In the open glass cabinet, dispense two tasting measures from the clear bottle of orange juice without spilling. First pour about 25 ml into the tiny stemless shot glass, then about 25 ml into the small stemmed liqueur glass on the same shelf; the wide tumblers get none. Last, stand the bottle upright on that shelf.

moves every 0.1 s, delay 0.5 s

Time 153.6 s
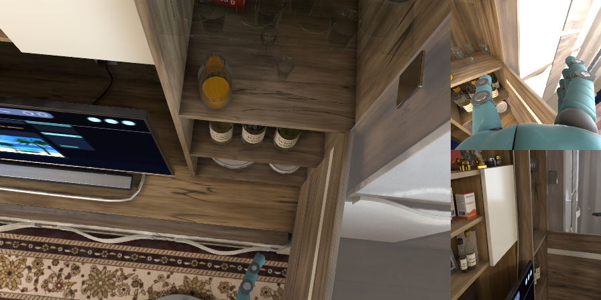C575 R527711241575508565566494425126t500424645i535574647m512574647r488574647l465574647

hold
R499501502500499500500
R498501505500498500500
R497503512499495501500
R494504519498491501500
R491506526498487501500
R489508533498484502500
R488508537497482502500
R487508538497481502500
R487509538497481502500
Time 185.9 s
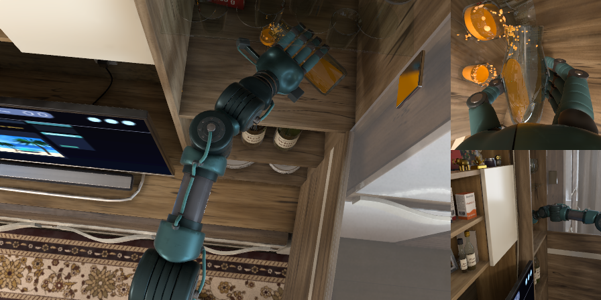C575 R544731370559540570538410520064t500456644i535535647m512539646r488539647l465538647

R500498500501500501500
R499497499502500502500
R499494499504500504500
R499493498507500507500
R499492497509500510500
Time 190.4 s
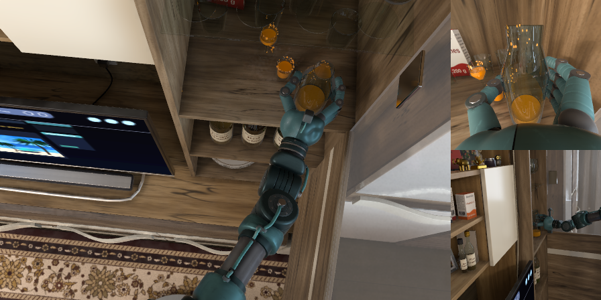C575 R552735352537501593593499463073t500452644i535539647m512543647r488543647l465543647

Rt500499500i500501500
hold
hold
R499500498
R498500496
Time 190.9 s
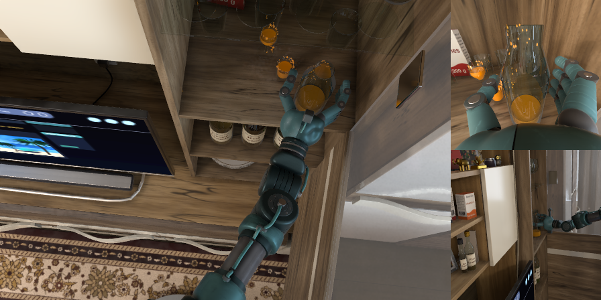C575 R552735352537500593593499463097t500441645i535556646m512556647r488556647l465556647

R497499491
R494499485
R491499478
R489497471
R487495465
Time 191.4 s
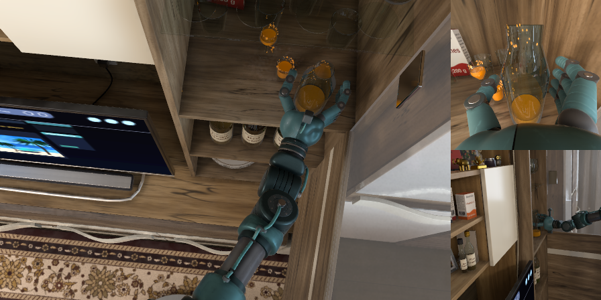C575 R551735351537500593593499463098t500441645i535557647m512556647r488557647l465557647

R485493461
R485492461
R486492464
R488493470
R491493475
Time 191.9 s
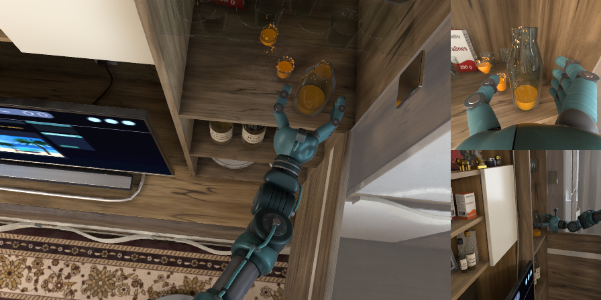C575 R547734340537500593593499463098t500441645i535557647m512556647r488557647l465557647

R493495482
R495497489
R498498495
hold
R500500500
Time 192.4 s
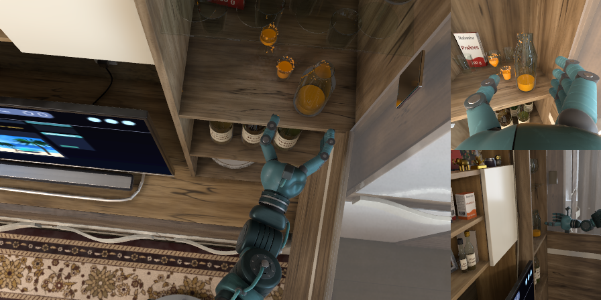C575 R539730321537500593593499463098t500441645i535557647m512556647r488557647l465557647

hold
hold
hold
hold
hold
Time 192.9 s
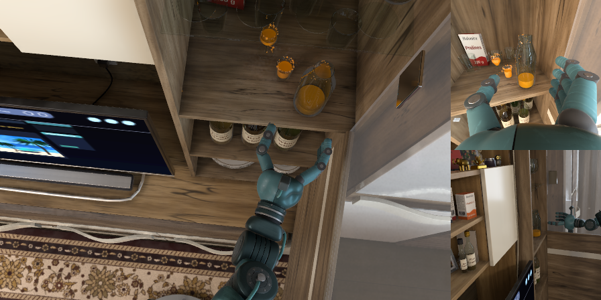C575 R538729317537500593593499463098t500441645i535557647m512556647r488557647l465557647

hold
hold
hold
hold
hold
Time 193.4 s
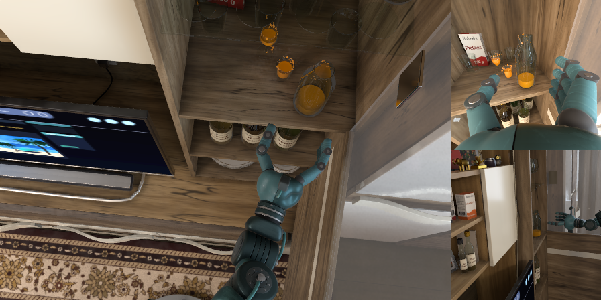C575 R538729317537500593593499463098t500441645i535557647m512556647r488557647l465557647

hold
hold
hold
hold
hold
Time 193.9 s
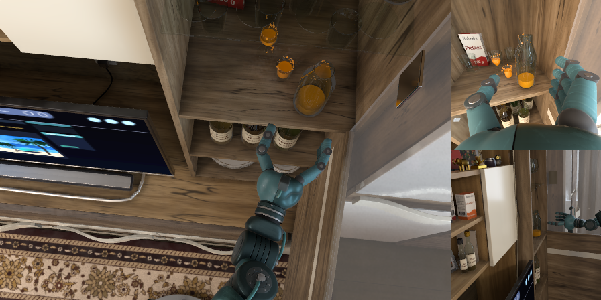C575 R538729317537500593593499463098t500441645i535557647m512556647r488557647l465557647

hold
hold
hold
hold
hold
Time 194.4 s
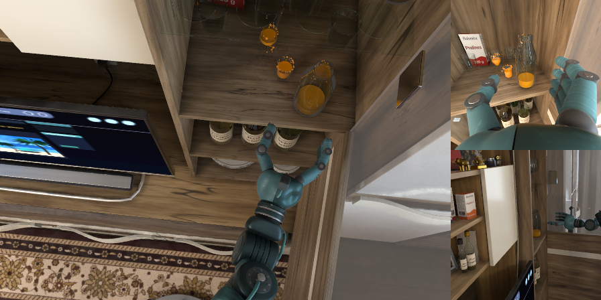C575 R538729317537500593593499463098t500441645i535557647m512556647r488557647l465557647

done
